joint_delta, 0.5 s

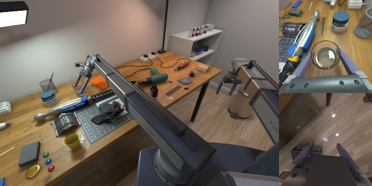R joints 9 81 125 0 -90 -9, 649 -260 722, 0 0 -100, 0 -100 0, 80. L joints 41 185 202 -45 -102 -79, 496 783 796, -61 39 -69, 54 84 0, 80. Torso joints 471. Camera -158 262 1313, 78 11 -62, 12 -99 -2

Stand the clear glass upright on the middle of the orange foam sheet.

L494501501466489496500
